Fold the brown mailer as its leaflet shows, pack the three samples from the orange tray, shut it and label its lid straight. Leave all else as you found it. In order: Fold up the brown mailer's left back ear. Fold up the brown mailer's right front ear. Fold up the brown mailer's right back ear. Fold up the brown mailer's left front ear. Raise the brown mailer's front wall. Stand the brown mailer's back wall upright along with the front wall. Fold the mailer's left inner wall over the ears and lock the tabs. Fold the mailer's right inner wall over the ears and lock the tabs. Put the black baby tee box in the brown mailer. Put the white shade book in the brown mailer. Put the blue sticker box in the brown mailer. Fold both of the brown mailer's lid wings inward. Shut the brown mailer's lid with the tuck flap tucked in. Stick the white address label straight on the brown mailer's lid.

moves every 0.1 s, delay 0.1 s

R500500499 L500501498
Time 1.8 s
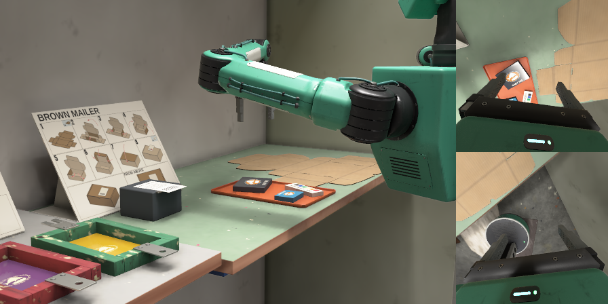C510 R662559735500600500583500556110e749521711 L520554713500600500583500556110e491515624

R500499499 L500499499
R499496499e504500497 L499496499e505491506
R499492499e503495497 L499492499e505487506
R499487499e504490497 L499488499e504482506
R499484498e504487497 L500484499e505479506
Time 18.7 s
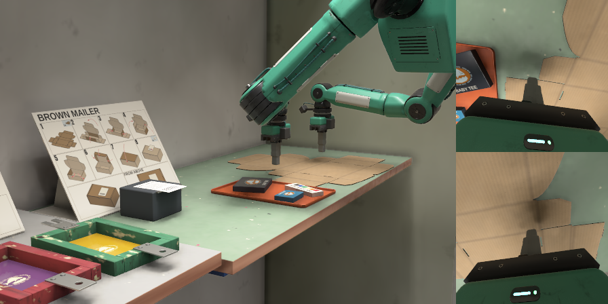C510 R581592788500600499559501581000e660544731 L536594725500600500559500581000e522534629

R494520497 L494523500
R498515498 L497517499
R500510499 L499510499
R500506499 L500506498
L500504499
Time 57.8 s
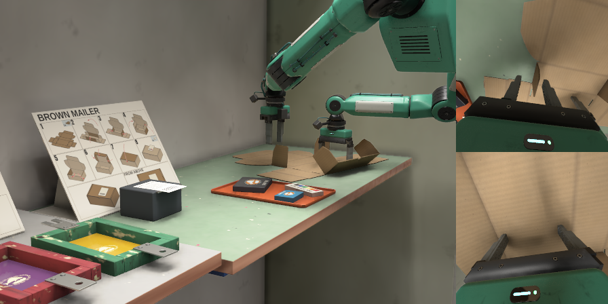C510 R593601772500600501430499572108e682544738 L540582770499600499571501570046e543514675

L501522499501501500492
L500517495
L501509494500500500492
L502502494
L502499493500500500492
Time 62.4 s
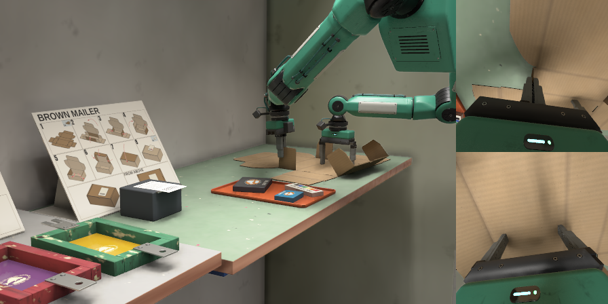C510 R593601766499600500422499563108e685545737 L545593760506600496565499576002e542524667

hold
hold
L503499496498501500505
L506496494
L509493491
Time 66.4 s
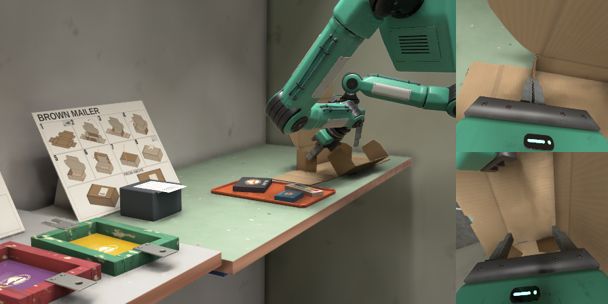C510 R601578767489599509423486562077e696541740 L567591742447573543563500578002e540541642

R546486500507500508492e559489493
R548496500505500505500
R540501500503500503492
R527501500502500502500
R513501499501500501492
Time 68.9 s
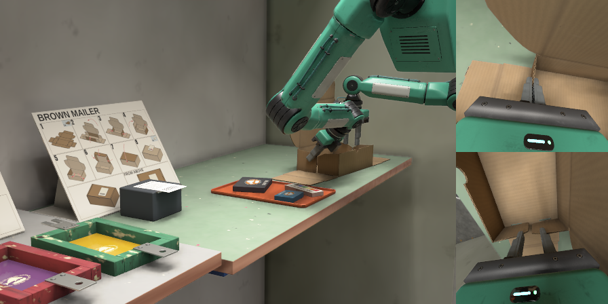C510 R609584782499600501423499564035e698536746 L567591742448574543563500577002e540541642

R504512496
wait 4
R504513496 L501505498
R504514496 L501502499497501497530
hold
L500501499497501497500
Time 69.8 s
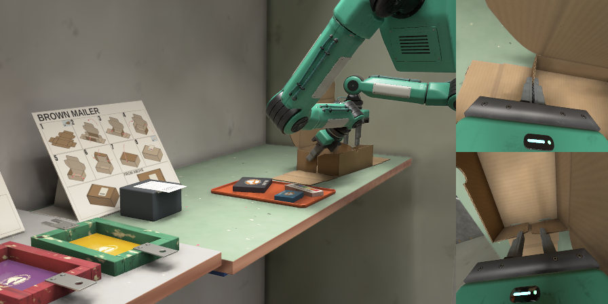C510 R609584782498600501423498563034e699536746 L567591742448575542564500577019e540541642

hold
L500500499
L501494498498500497500e502494513
L502486496495500495500
L501477491492500491500
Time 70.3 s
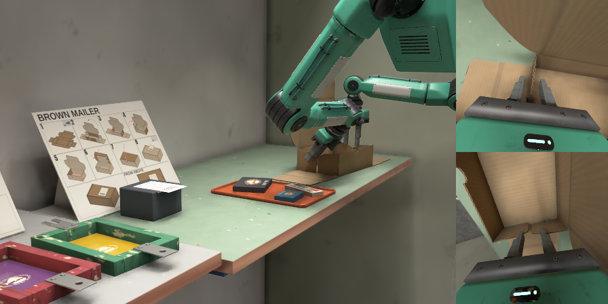C510 R609584782498600501423497563034e699536745 L568590742451577540564500577032e539541642

L500472485489500487500
L491476475488500485500
L483485466487499485492e482492490
L476498458487499485500e480494481
L473508455487500485492e481496475
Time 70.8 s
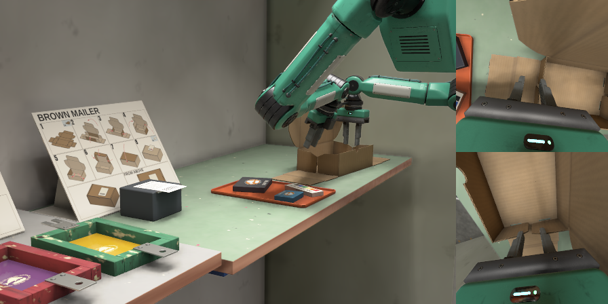C510 R609584782498600501423497563034e699536745 L565578732470592524564500577029e530537637

L472519453488500486492e484498471
L472525456489499487492e487498472
L473532461490499489493
L473537467492500491495
L479539476495500494497
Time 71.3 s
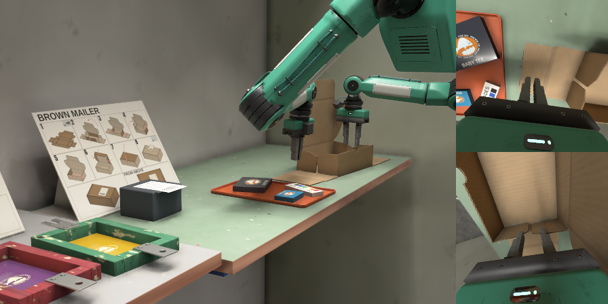C510 R609584782498600501423498563034e699536745 L550587709494600504564500577008e521536616

L486536485497500497500
L493526493
L498517497
L500509500500500500500
hold
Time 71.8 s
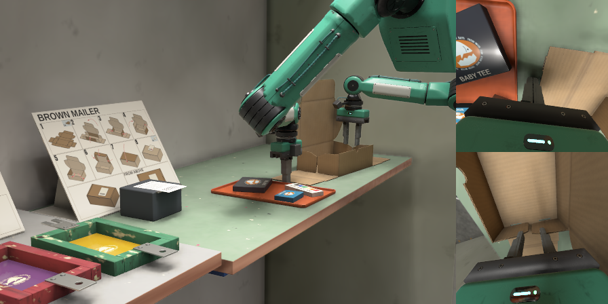C510 R609584782498600501423498563034e699536746 L544603702501600499564501577000e521538609

hold
L503502507
L506500514
L506498513
L503493507502500499500
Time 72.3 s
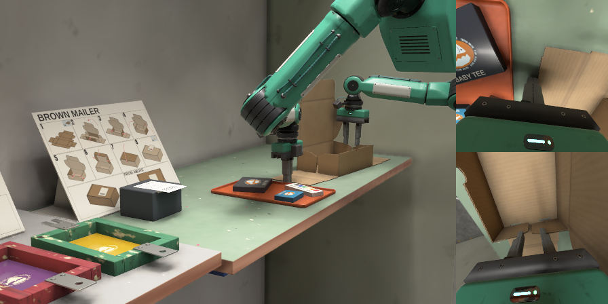C510 R609584782498600502423497563034e699536746 L545603704501600498564501577000e522538612

L505486506505500496500
L506479507509500493500
L508476509513500490500
L510475512515500488500e496497494
L514477517516500487500
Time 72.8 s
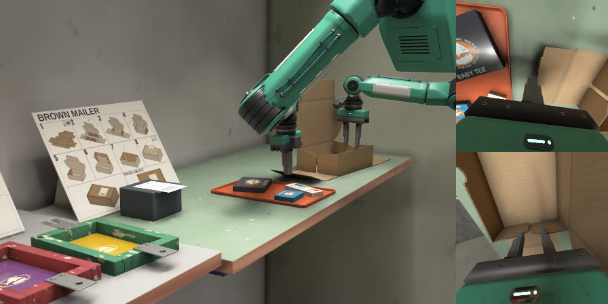C510 R609584782498600502423498564034e699536746 L546595706508599507563489577000e520537608

L518481521516500487500
L520490524515499487500
L520498525514499489520
L518503522513497496500
L516500519513494503537
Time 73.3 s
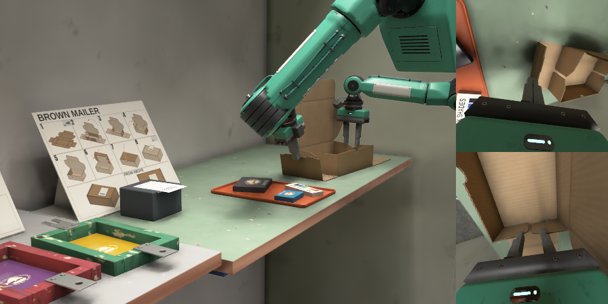C510 R609584782498600502423497564034e699536746 L555586717529589534557455569014e523540604

L514491515512492509500
L513486514511492512520
L514486515511491512500
L515489517511491512500
L518497520511491513500
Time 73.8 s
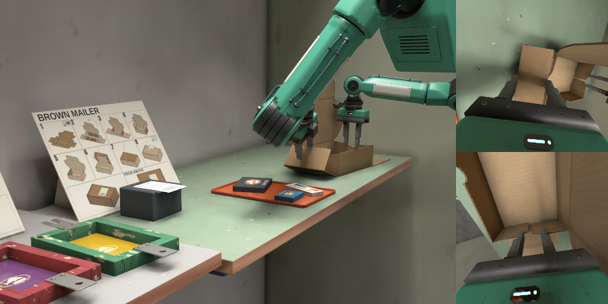C510 R609584782498600502423498564034e699536746 L562581725510584553555451567060e530545604

L520504524510491512500e533518530
L521507524506494507500e529512534
L519506523501498503500e523506538
L515504520495500505500e518501546
L511504516489500509497e515496552
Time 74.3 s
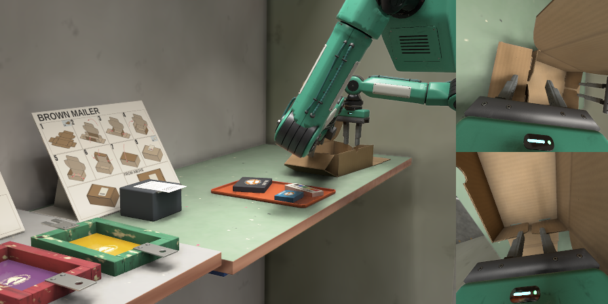C510 R609584782498600502423498564034e699536746 L571582737490576564555451568060e544553613

L507510510486501512500e514493551
L503517504485501512496e513493544
L500521499485500512500e514493539
L499521498486500512496e515493537
L499524496485500512500e516493535
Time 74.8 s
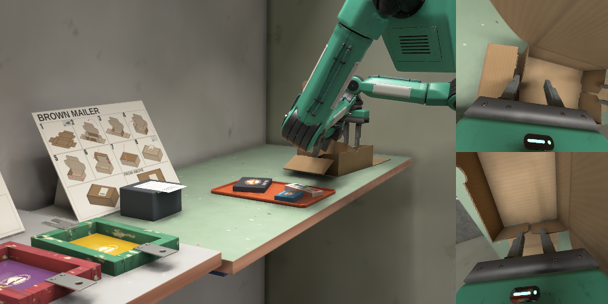C510 R609584782498600502423497564033e699536745 L574587743471586543563484576049e550550634

L499526494485500511500e517493533
L497529492486500509500
L495532489487500507497
L493531487
L493530485497499498478
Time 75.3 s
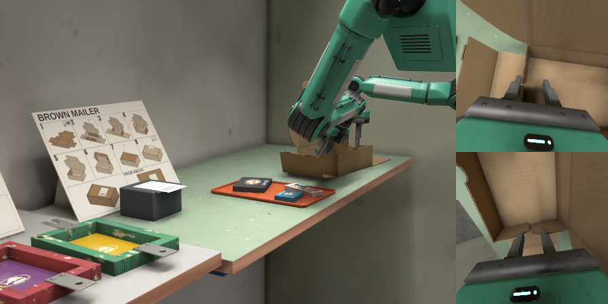C510 R609585782497600502423496564034e699536745 L574590742453585525564513576046e554547645

R499501500500500500500 L499501500500500499500
L502502504500500499519
hold
hold
hold
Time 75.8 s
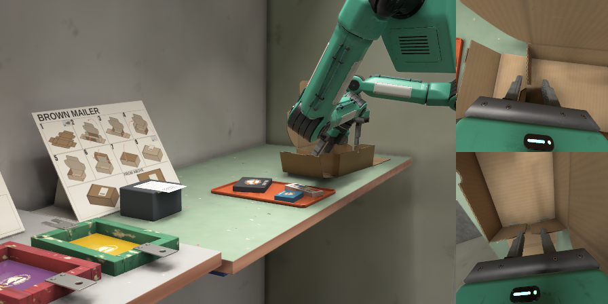C510 R609584783496600503423495564034e700536745 L573590742451584521563518575047e555547645

hold
hold
hold
R502511495498500498500 L500501499501500500492
R503516493497499496495
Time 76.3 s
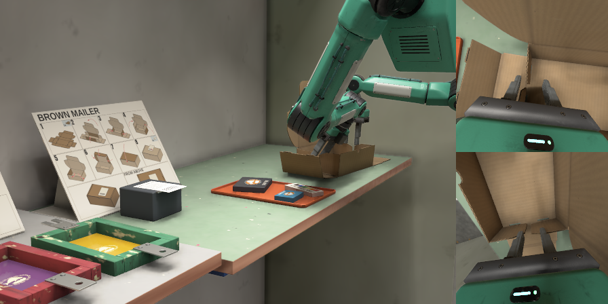C510 R609584783497600502423496564035e700536746 L573590742451585522563517576047e554547645

R501517492
R499516491 L499501499500500500507
L501494497500500498500
L502485494501500495496
R499515491 L501474488502500491500
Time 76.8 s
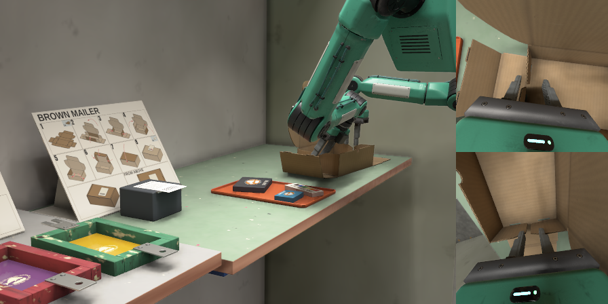C510 R609584783499600503423497564030e698536746 L574588741452585523564515576046e554547644

L498469482503499488500e490498494
L489473475505499485500
L479482468506500483500
L472491463506501482500
L470497463506501482496
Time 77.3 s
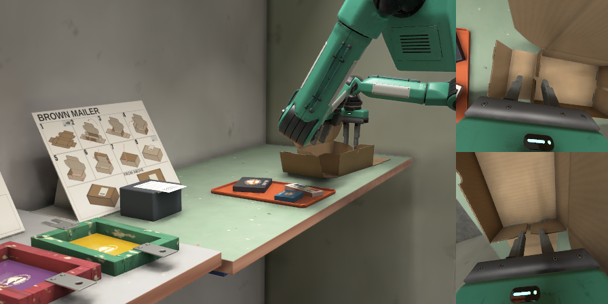C510 R609584783499600503423497564029e698536746 L570575731473592529564495576042e545549630

L472507466507501484500e481499454
L475517471507501486493
L482529484504500490500
L489537499502500494500
L496541511
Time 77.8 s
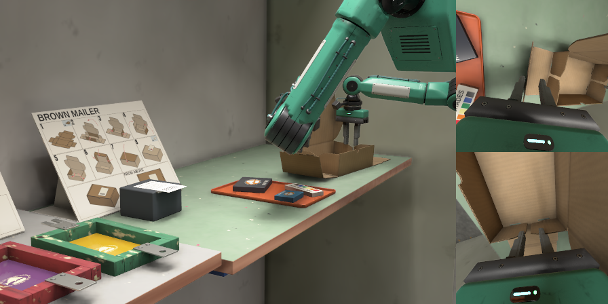C510 R609584783499600503423497564030e698536746 L557580715498592540561469573031e536549602

L499540515501500500492
L500529512
L499517506500500500492
L499507502
hold
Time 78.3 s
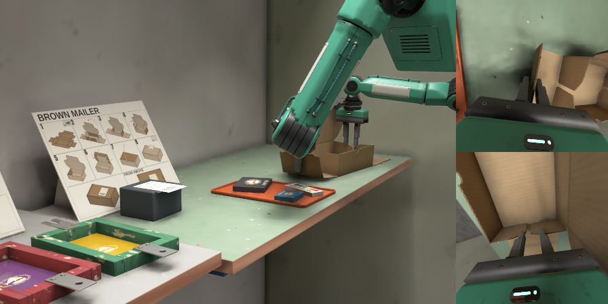C510 R609584783499600503423497564029e698536746 L556596721500591541561467573014e540552604

hold
L499501499500500500494
hold
L499501499500500500497
hold
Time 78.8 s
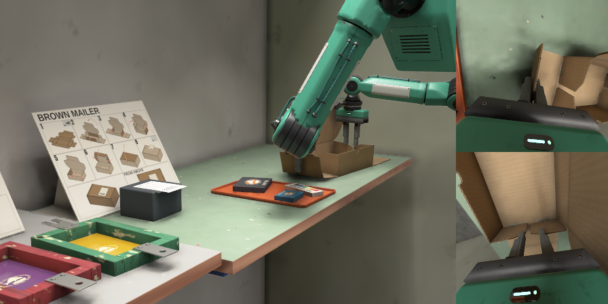C510 R609584783499600503423497564030e698536746 L556596721500591541561467573007e540552604

L500501500501500500497
hold
L500501500500500500500
L501496501498500502500
L502490503495500505500
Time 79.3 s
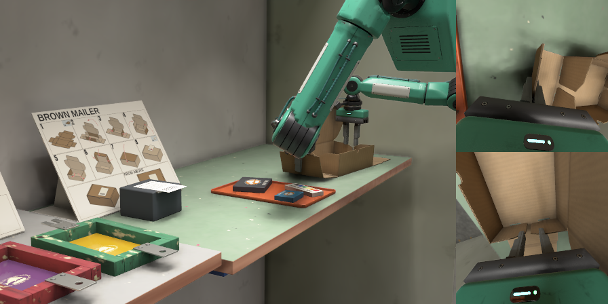C510 R609585783499600503423497564030e698536746 L556596721500592540561468573002e540552604

L504485505491500507500
L506482508490500509500
L507483509491500508500e503493548
L506487509492500507500
L506489509493500506500
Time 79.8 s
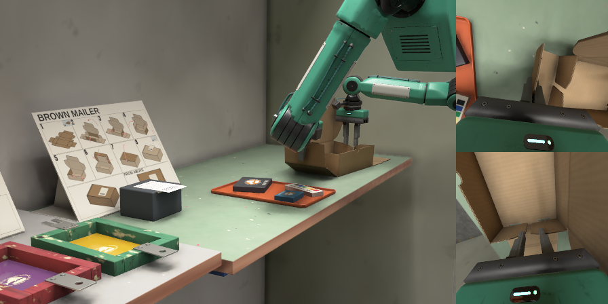C510 R609584783499600503423497564029e698536746 L558587724486596523563491577002e540550618

L507489510493501506500
L509489513491501508500
L512488516490500509500
L514490518493500506500
L513493517497500503500
